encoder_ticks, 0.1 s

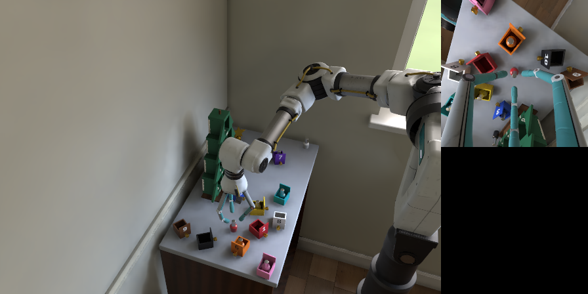R joints 71 33 -101 106 68 -75 77, 510 -79 854, 0 0 -100, 100 2 0, 39, tips 0 -25 199, 22 13 199, -23 13 199. Torso joints 482. Base. Camera 210 759 1912, 29 -71 -64, -93 -37 -1
2854,2425,898,3252,2816,1199,2919,39,0,-25,199,22,13,199,-23,13,199,482,0,0,2048

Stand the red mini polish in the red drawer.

2831,2416,890,3226,2795,1219,2913,32,0,-21,199,19,11,199,-20,11,199,482,0,0,2048
